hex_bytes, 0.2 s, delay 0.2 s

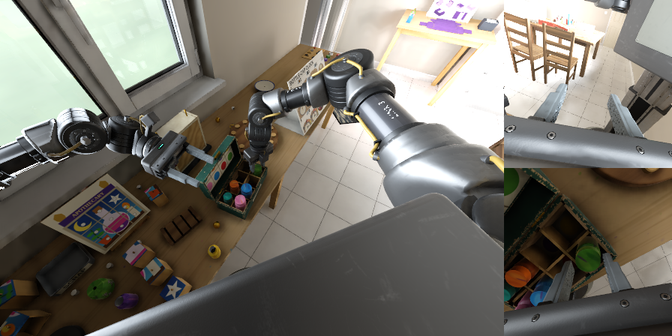R 24 627 458, -1 100 1, 81 0 59, 45. L -122 366 255, 91 24 -34, -35 -1 -94, 63. Base. Head -20 54. Camera 723, 0 81 58, 100 0 0

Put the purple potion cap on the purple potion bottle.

68281C6758087E05AF97680D7F97C88014627F16D5800800800800800
